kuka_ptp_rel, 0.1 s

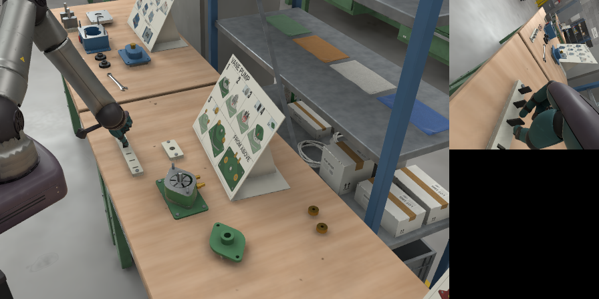R joints -44 69 -28 108 -33 -51 8, 515 218 44, 34 -6 -94, 41 91 10, 6, tips 15 32 125, 16 62 125, 6 43 74, -10 40 66, -22 39 59. Torso joints 805. Base. Camera -226 -866 927, 61 53 -59, 66 -75 1

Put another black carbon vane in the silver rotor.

GRIP(0.0)
